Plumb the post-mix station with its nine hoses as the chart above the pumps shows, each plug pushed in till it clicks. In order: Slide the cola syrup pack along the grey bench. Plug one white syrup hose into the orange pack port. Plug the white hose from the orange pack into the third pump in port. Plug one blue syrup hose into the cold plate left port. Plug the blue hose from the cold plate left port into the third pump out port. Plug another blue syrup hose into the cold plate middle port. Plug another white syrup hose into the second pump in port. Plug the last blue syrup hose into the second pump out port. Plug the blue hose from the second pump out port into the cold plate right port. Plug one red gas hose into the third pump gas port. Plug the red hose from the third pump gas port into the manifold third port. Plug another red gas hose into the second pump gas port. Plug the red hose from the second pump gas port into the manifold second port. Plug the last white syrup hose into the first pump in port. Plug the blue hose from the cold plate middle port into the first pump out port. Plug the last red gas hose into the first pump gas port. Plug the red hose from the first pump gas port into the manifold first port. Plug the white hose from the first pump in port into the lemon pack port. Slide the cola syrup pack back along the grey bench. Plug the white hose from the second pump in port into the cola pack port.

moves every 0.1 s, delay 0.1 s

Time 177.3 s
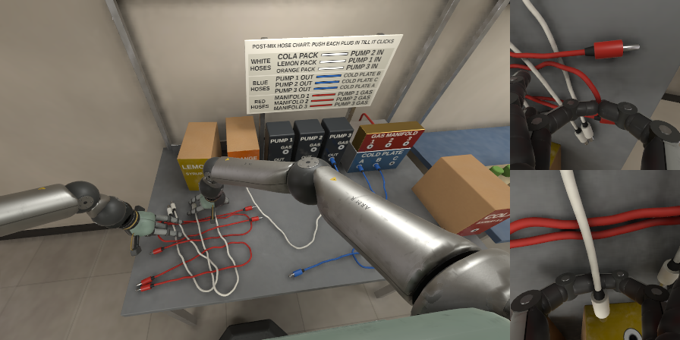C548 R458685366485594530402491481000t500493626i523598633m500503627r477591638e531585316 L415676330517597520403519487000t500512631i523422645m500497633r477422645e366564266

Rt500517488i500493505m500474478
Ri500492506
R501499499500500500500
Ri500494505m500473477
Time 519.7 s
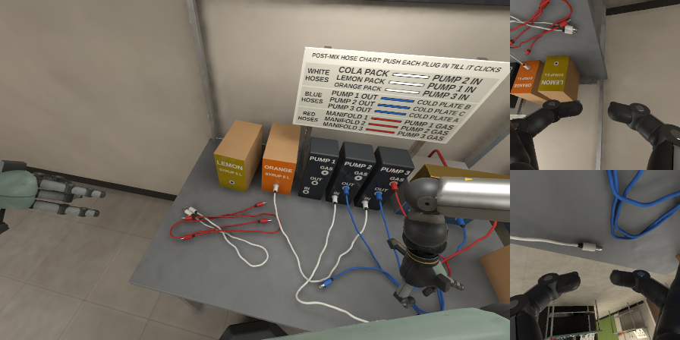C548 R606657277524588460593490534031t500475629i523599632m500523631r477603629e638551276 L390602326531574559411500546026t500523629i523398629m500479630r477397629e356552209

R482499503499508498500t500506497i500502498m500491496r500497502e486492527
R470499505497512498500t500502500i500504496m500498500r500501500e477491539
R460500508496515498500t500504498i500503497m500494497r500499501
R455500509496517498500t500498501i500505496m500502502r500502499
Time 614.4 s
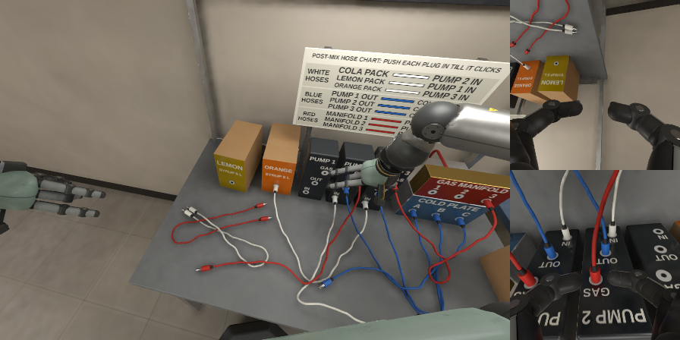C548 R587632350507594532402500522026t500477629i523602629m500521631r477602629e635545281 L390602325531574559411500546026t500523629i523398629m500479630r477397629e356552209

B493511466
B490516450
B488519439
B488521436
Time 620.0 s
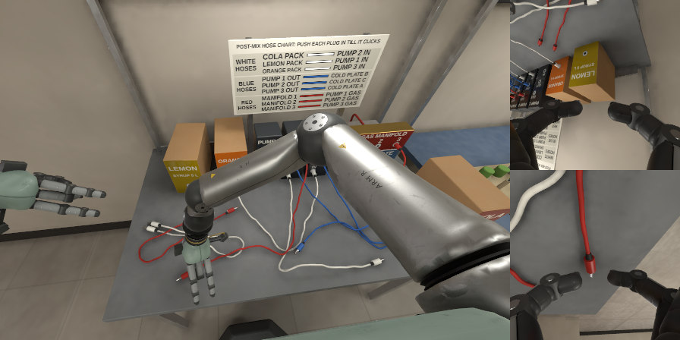C548 R452672301476594476550491414026t500477629i523602629m500521631r477602629e533563323 L391602325531574559411500546026t500523629i523398629m500479630r477397629e357552209

hold
hold
hold
hold
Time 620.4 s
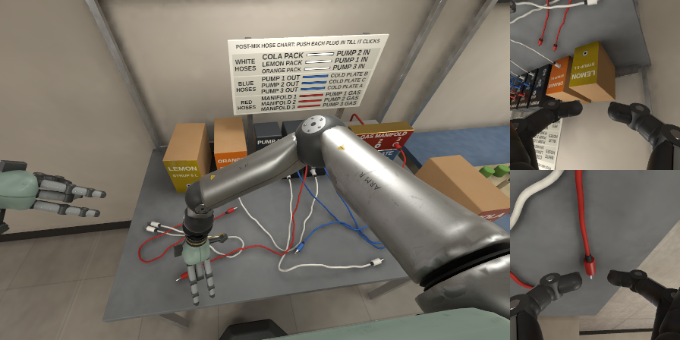C548 R452672300476594476550491414026t500477629i523602629m500521631r477602629e532564323 L391602325531574559411500546026t500523629i523398629m500479630r477397629e357552209

R502500500
R503500500
hold
hold
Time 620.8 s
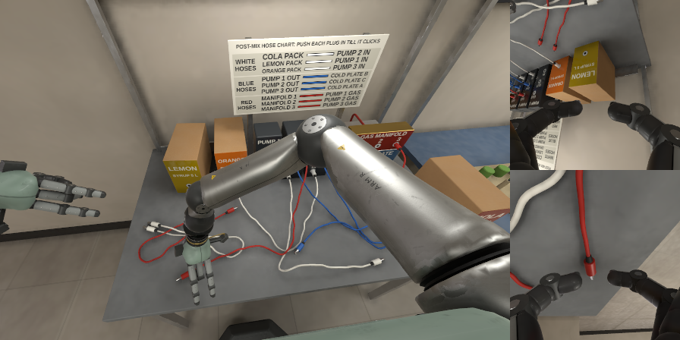C548 R452672301476594476550491414026t500477629i523602629m500521631r477602629e533564323 L391602325531574559411500546026t500523629i523398629m500479630r477397629e357552209

hold
R498507499t500503500m500496500
R496516499501499500500t500504500m500495500
R495521498t500504500
R495520498500499500500t500504500
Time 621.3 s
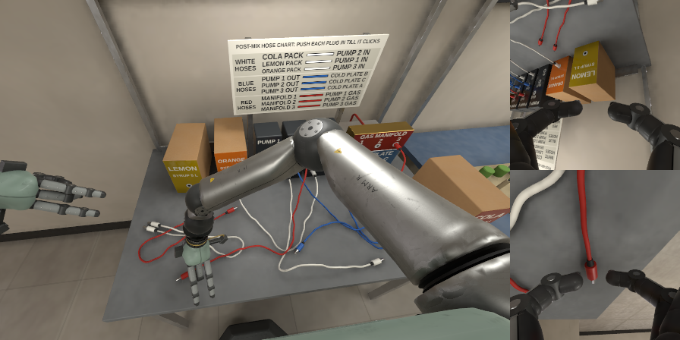C548 R451676301476594477551492414022t500479629i523602629m500518631r477602629e531566322 L391602325531574559411500546026t500523629i523398629m500479630r477397629e357552209

R497518498t500504498i500498502m500492496r500498502
R498513498t500499500i500500499m500499500r500501500
R500507498t500499500m500499500
Rt500500501m500503502
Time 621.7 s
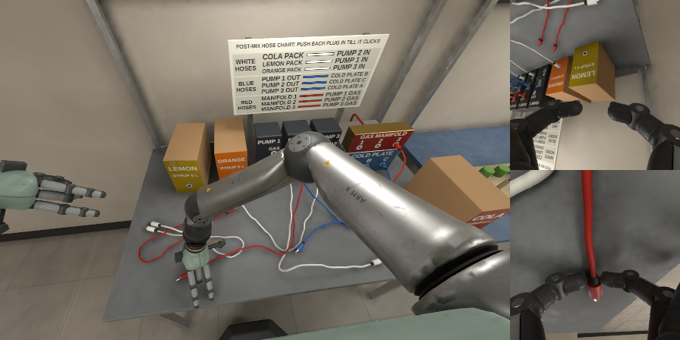C548 R449684300477594476551491415012t500483628i523602630m500512629r477602630e528572319 L391602325531574559411500546026t500523629i523398629m500479630r477397629e357552209

Ri500504496
Rt500500502i500504496
Rt500501502i500504497m500498500
R501501499t500504501m500495500
R500501498
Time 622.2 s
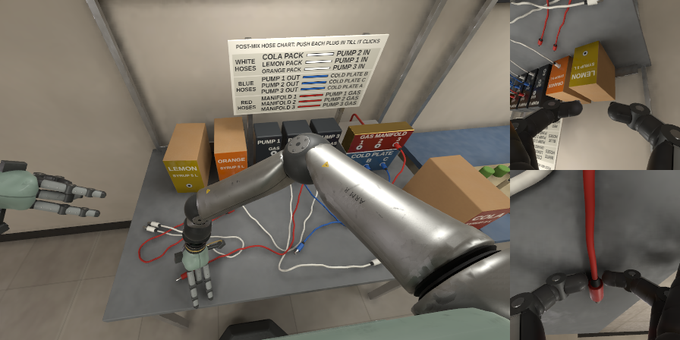C548 R449684300476594477551492415014t500484628i523600632m500515631r477602630e527572319 L391602325531574559411500546026t500523629i523398629m500479630r477397629e357552209

R500501496t500503501m500495500
R500500496t500498501m500498500
R500500497t500505497i500498501m500488492r500499500
Rt500512492i500495504m500477483r500497503
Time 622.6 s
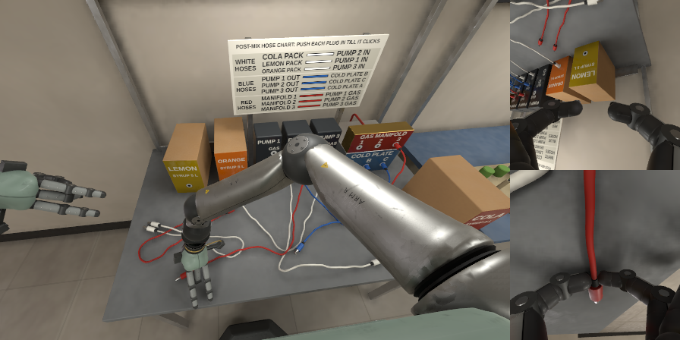C548 R448684300476594477551492415006t500487628i523602629m500510631r477602630e527572319 L391602325531574559411500546026t500523629i523398629m500479630r477397629e357552209

R500500498t500519487i500494505m500470474r500494505
Rt500516490i500494505m500475480r500493506
Rt500513493i500494505m500479485r500493506
Rt500510495i500494505m500483489r500493505
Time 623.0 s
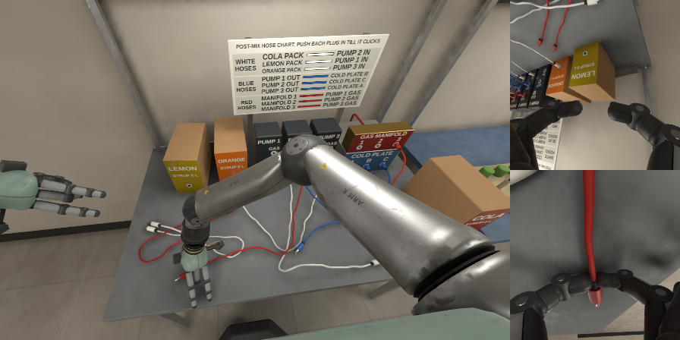C548 R448684300477594476551491415002t500488626i523598633m500508629r477596635e526572319 L391602325531574559411500546026t500523629i523398629m500479630r477397629e357552209

Rt500512494i500494505m500479486r500495504
Rt500514492i500494505m500477483r500496503
R501498499t500517490i500492506m500473479r500498501
R501489499t500519487m500471475
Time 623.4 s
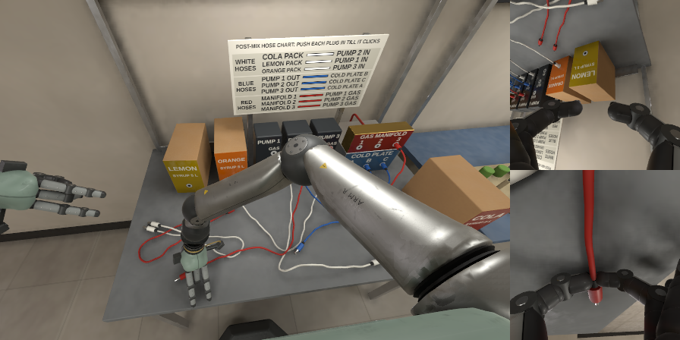C548 R448684299477594476551491415002t500488627i523596635m500508630r477589640e526572319 L391602325531574559411500546026t500523629i523398629m500479630r477397629e357552209

R502477500m500470474r500501499
R505463500500501500500t500518488m500471476r500498501e508474508
R509454500500502500500t500515491i500497502m500475481r500495503e511468510
R515450501500504499500t500512493i500496502m500479486r500493504
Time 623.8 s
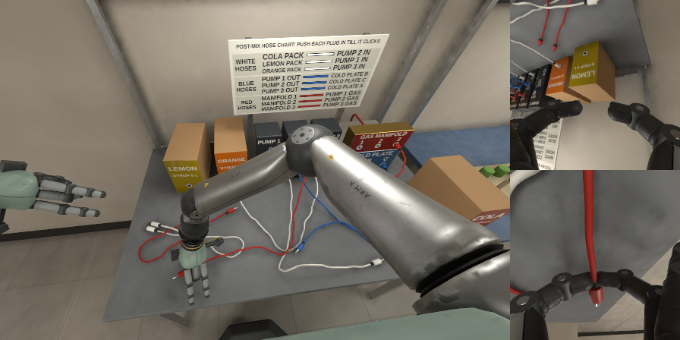C548 R449675300477594476551491414002t500489627i523589640m500508630r477588641e529566321 L391602325531574559411500546026t500523629i523398629m500479630r477397629e357552209

R522450502499506498500i500498501r500495502
R530453504498507497500t500514491m500476482r500498501
R537458505497509496500t500516489i500499501m500473479r500499500
R541461506497510495500t500518488i500498501m500471476r500498501
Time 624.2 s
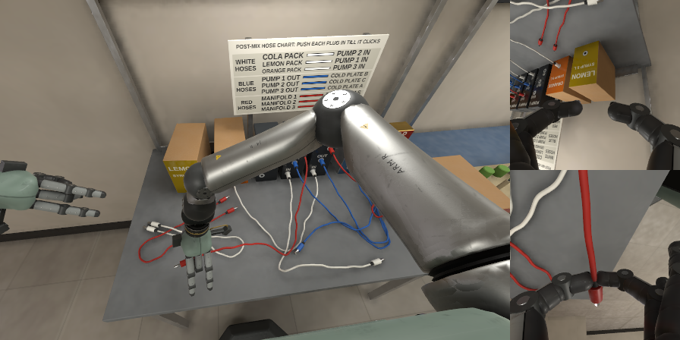C548 R457654301477595477544489411002t500489628i523586642m500508631r477581644e541552326 L391602325531574559411500546026t500523629i523398629m500479630r477397629e357552209

R543463506497511495500t500520486i500499500m500469473r500498501e539474502
R544464505497511496500i500502499r500498501e542473499
R545466505497511496500i500499500e545478497
R546468506496511496500r500499500e546483494
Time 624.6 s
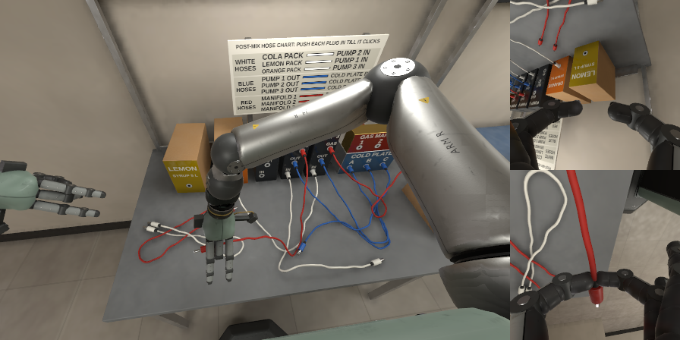C548 R475638303479595477528483405001t500489628i523585642m500508630r477580645e559540327 L391602325531574559411500546026t500523629i523398629m500479630r477397629e357552209

R548471508496511495500i500499500e546483491
R548475512496511496500i500498501r500499500e545484487
R548478516496512496500i500496502
R550481519497511497500
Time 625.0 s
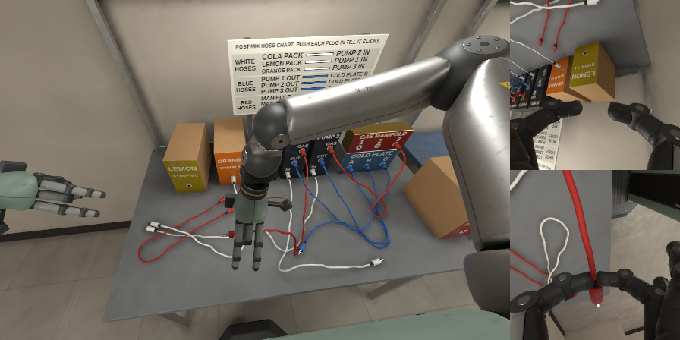C548 R495625307480595476510478403001t500489628i523584642m500508630r477578645e580533323 L391602325531574559411500546026t500523629i523398629m500479630r477397629e357552209

R550485520498511498500
R551487521498511498500t500518487i500498501m500470475r500499500
R551489520499511498500
R552490519500512498500t500519486m500469473e538497474
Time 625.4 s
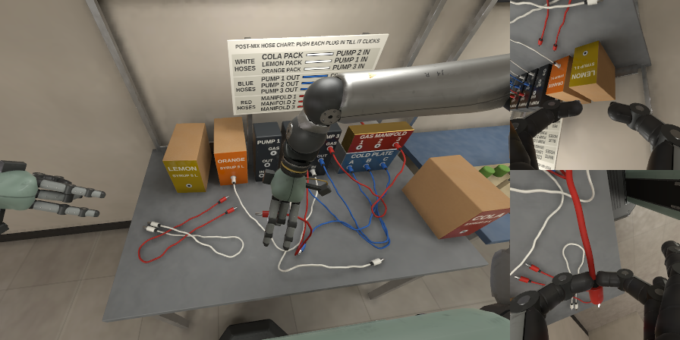C548 R516618316479595476493474404001t500489628i523580645m500508630r477577645e601531314 L390602325531574559411500546026t500523629i523398629m500479630r477397629e356552209

R552491517501512499500t500518488i500499500m500471476e537498471
R553492516502512499500t500516489m500473479
R554493515503513499500t500514491i500498500m500476482
R553493514503513498500t500512493i500498501m500478485
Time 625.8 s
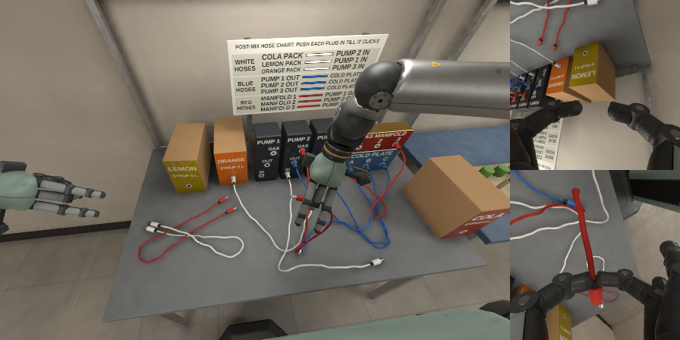C548 R539615325476595481475475406001t500489628i523578645m500508631r477577645e618531300 L390602325531574559411500546026t500523629i523398629m500479630r477397629e356552209

R554494513504514498500t500514491m500476482e527504467
R554495512504514498500t500516489m500473479e525503466
R553495512505514498500t500518487i500501500m500471475r500501500e522508468
R553498514506515497500t500520485m500469472e518513472
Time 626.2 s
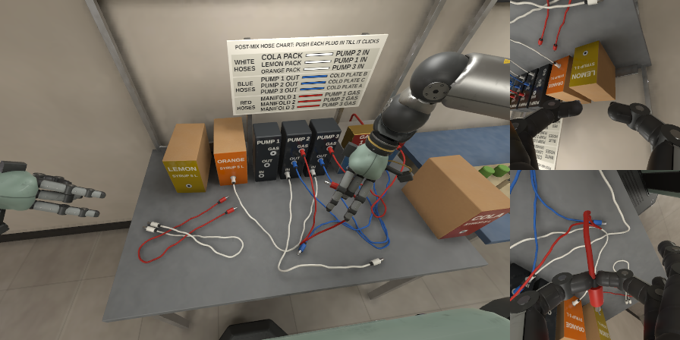C548 R562612331475596491456480412002t500489628i523577646m500508631r477577645e631534285 L390602325531574559411500546026t500523629i523398629m500479630r477397629e356552209

R553500516506516497500e515515475
R551502519506516497500e511514480
R549504522506515496500e507509486
R548506525505516495500
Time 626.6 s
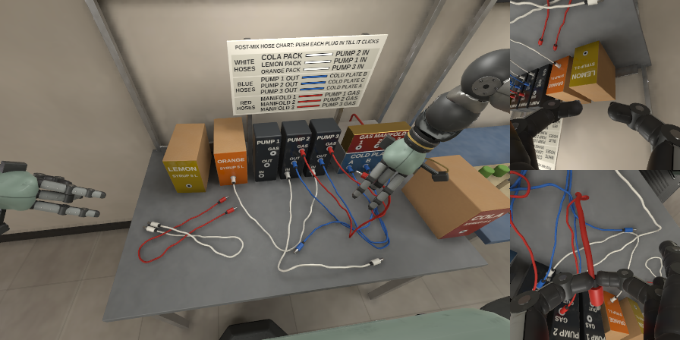C548 R584613339477597505436489424001t500490628i523578645m500508631r477578645e638541273 L390602325531574559411500546026t500523629i523398629m500479630r477397629e356552209

R546507526505516495500
R545508526506516495500
R546509527506516495500
R544512530506516494500
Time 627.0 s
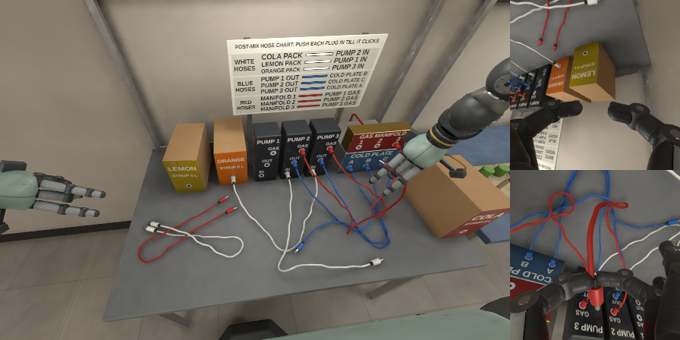C548 R605616350485598516420498441001t500490628i523578645m500508631r477578645e640544270 L390602325531574559411500546026t500523629i523398629m500479630r477397629e356552209

R539516533505516494500
R531523535505517494500
R523529538505516493500
R516534538504515493500
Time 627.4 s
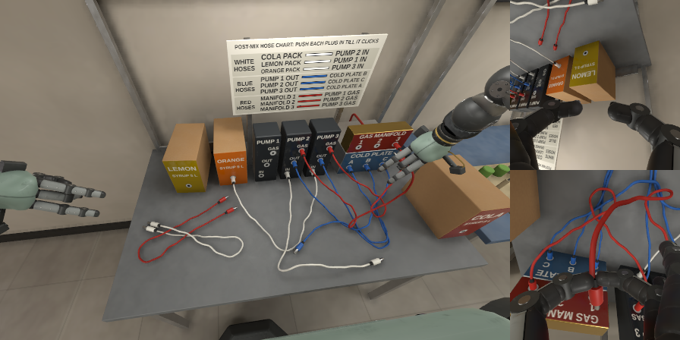C548 R623623365498597525408508462001t500490628i523578645m500508631r477578645e638543276 L390602325531574559411500546026t500523629i523398629m500479630r477397629e356552209

R511537537504514494500e480510537
R507536538504511494500
R503532537503508495500
R499522532502505497500
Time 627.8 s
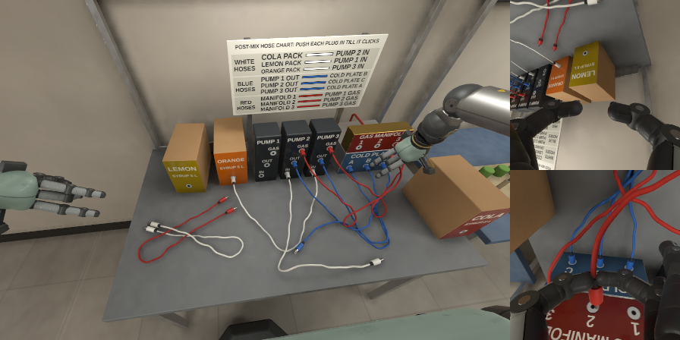C548 R630639381512595528403518482001t500490628i523578645m500508631r477578645e629546291 L390602325531574559411500546026t500523629i523398629m500479630r477397629e356552209

R496514524
R496506513
R498501503501500500500t500518486m500470474
Rt500515490i500498500m500474480r500497501
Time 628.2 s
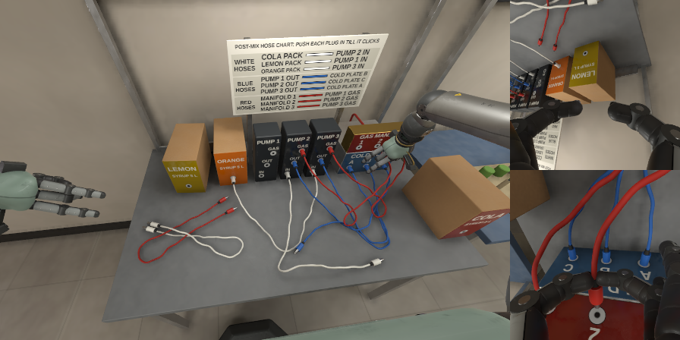C548 R630646391516595528403520487001t500490628i523578645m500508631r477578645e621550301 L390602325531574559411500546026t500523629i523398629m500479630r477397629e356552208

R499499499t500512493i500497501m500478485r500494502
Rt500509495m500482489r500496502
Rr500499500
R499500500t500510494i500501500m500482488r500502499
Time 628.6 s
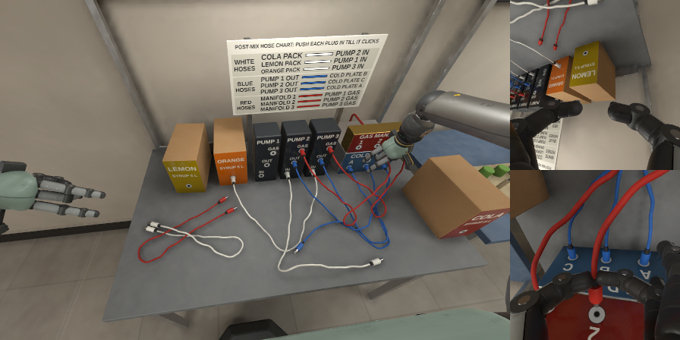C548 R630646392516594529403520488002t500489629i523576646m500508632r477573647e620550302 L390602325531574559411500546026t500523629i523398629m500479630r477397629e356552209

hold
Ri500501499r500503499
hold
hold
R500498502498499499500
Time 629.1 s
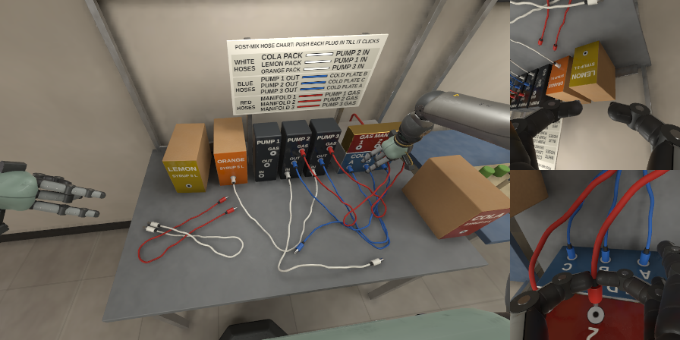C548 R629646392516594529403520488002t500489629i523576646m500508632r477576646e620550302 L390602325531574559411500546026t500523629i523398629m500479630r477397629e356552209

R500496506496499499500
R500495508495499499500
R500495508496500499500
R499496507497500500500
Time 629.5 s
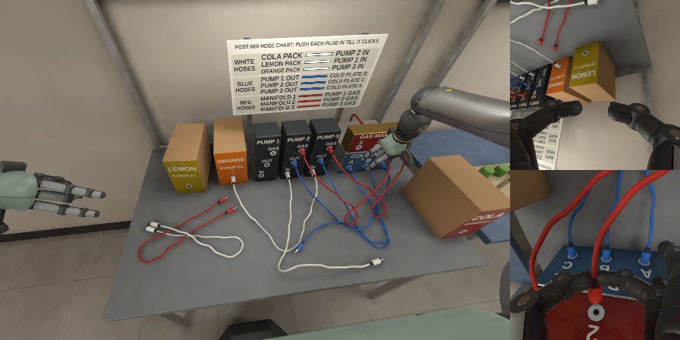C548 R630645394517595525403521485002t500489629i523576645m500508632r477577645e615550307 L390602325531574559411500546026t500523629i523398629m500479630r477397629e356552209

R499497506
R499498506500501500500
R499499505501502500500
R499499505501502500500
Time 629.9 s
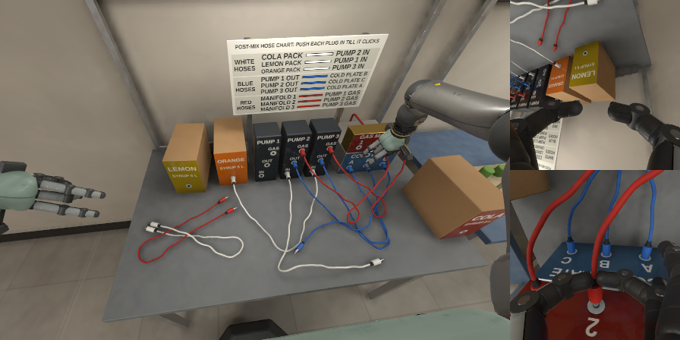C548 R629644397517596522403520485002t500489629i523576645m500508632r477577645e609551311 L390602325531574559411500546026t500523629i523398629m500479630r477397629e356552208

R499499506501502500500
R499498506
R497498508501500500500t500512492i500501500m500479485r500501500
R496498510t500514490m500476481
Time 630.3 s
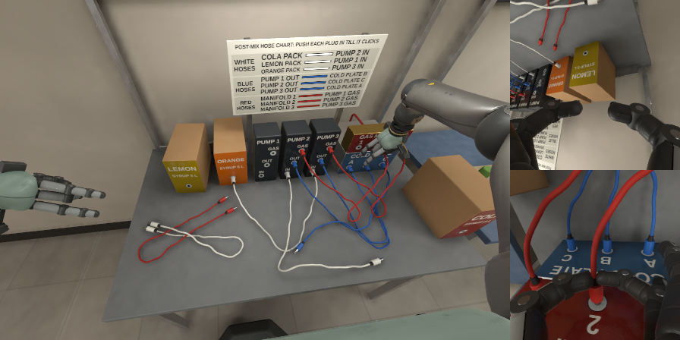C548 R629644400518596522403520488002t500489629i523576645m500509632r477577645e606553314 L390602325531574559411500546026t500523629i523398629m500479630r477397629e356552209

R497498510t500516488m500473478
R496497512t500518487m500471475
R495497513t500520485m500469472
Rm500468471
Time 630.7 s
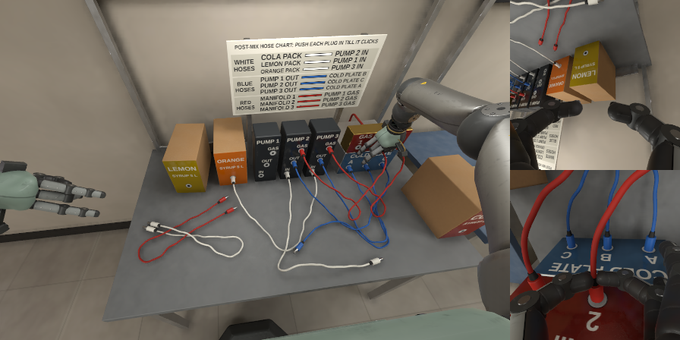C548 R629645403518596522403521488002t500489628i523578645m500509631r477578645e601555317 L390602326531574559411500546026t500523629i523398629m500479630r477397629e356552210

Rt500520485
R497497505
R498497500
R499497498
